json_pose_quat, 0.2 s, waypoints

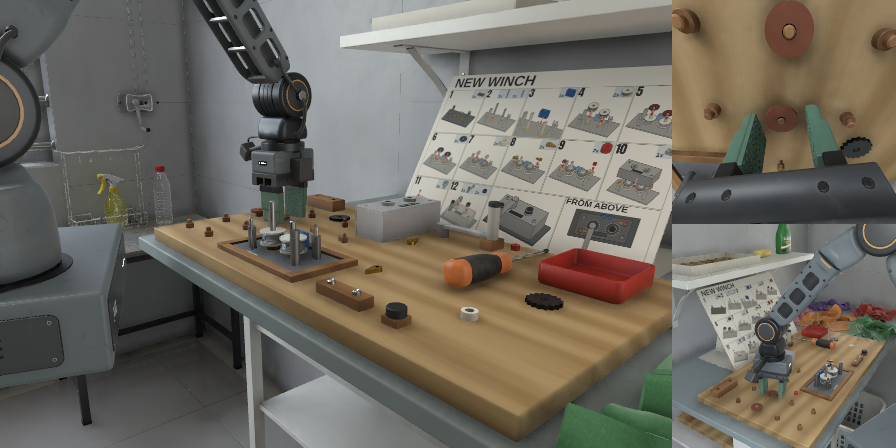R 429 212 41, 0 1 -100, 82 57 0, 44. Camera 234 -589 219, 33 92 -24, 94 -34 0
{"arm": {"position": [0.429, 0.212, 0.041], "rotation": [0.003, -0.464, -0.886, -0.002], "gripper": 0.044}}

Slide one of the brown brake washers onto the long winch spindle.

{"arm": {"gripper": 0.004}}
